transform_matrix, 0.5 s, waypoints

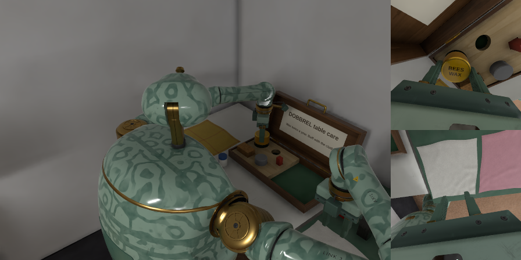R 314 -323 214, 0 -1 -100, 0 -100 1, 40. L 646 207 77, -2 1 -100, -79 -61 1, 63. Base. Camera -289 -575 923, 49 67 -56, 77 -63 -7
right matrix: 1.000 -0.004 0.000 0.314 -0.004 -1.000 -0.006 -0.323 0.000 0.006 -1.000 0.214; gripper: 0.040
left matrix: 0.608 -0.794 -0.015 0.646 -0.794 -0.608 0.009 0.207 -0.016 0.007 -1.000 0.077; gripper: 0.063
base: 0.000 0.000 0.000

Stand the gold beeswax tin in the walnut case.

right matrix: 1.000 -0.004 0.001 0.314 -0.004 -1.000 -0.006 -0.323 0.001 0.006 -1.000 0.214
left matrix: 0.609 -0.793 -0.013 0.645 -0.793 -0.609 0.009 0.207 -0.015 0.005 -1.000 0.067; gripper: 0.053
